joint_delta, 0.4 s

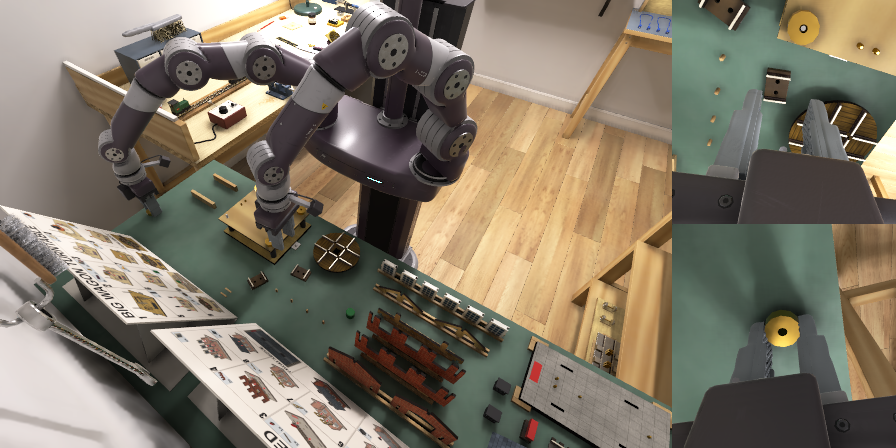R joints 32 58 15 61 0 47 -29, 501 -466 780, 1 0 -100, -6 -100 0, 23. L joints -30 22 26 89 0 43 -53, 416 -18 890, -1 0 -100, -99 -12 1, 34. Torso joints 640. Base. Camera 731 349 1508, -52 -36 -77, -58 82 1

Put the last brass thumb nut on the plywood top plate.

R489398501565500534471490 L500499500501500499500500 B500500500
